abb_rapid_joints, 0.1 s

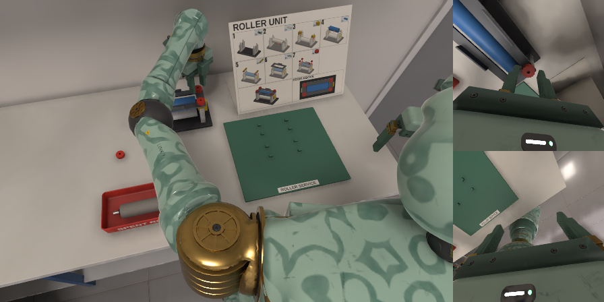R joints 107 49 -87 132 -115 114 -130, 350 -177 1067, 0 0 -100, -9 -100 0, 110. L joints 81 37 -59 57 111 -125 -67, 609 362 983, 0 0 -100, 81 -58 0, 37. Torso joints 330. Base. Camera -5 225 1584, 52 3 -85, 7 -100 0
T_ROB_R: MoveAbsJ [107.5,49.2,-86.8,131.6,-115.3,114.5,-129.9], vmax, fine, tool0;
T_ROB_R: g_MoveTo 110.0;
T_ROB_L: MoveAbsJ [81.2,36.7,-58.6,57.2,110.7,-124.8,-67.0], vmax, fine, tool0;
T_ROB_L: g_MoveTo 37.4;
Set_torso [330.1];
Set_base [0.0,0.0,0.0];

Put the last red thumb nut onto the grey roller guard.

T_ROB_R: MoveAbsJ [107.5,49.2,-86.8,131.6,-115.3,114.5,-129.8], vmax, fine, tool0;
T_ROB_L: MoveAbsJ [83.2,39.5,-59.1,60.9,115.8,-129.3,-62.9], vmax, fine, tool0;
